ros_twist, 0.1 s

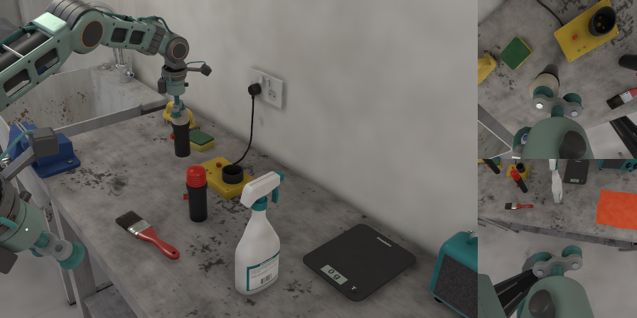R 418 22 394, 23 48 -85, 93 -37 4, 40. L 356 825 194, 0 3 -100, 0 -100 -3, 0. Camera 685 -374 774, -11 85 -51, 99 13 0

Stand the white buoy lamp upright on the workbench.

right_twist: {linear: {x: 0.000, y: 0.000, z: 0.000}, angular: {x: 0.00, y: 0.00, z: 0.00}}
right_gripper: {position: 0.040}
left_twist: {linear: {x: -0.006, y: 0.002, z: -0.104}, angular: {x: 0.00, y: 0.00, z: 0.00}}
left_gripper: {position: 0.000}
